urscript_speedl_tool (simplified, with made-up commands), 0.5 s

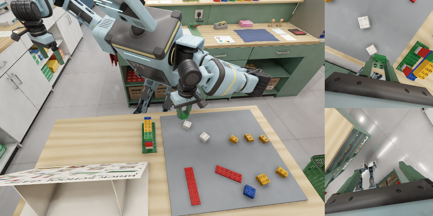R -534 405 702, 0 100 0, -87 0 49, 110. L 92 515 443, 0 100 -1, -94 0 -35, 31. Base. Camera 625, 0 73 68, 100 0 0

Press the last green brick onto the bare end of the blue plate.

right: speedl(in_tool([0.000, 0.000, 0.000, 0.00, 0.00, 0.00]), a=5)
right: rq_move(0)
left: speedl(in_tool([-0.081, 0.214, -0.027, 0.00, -0.01, 0.35]), a=5)
left: rq_move(253)
set_base([0.000, 0.000, 0.000])
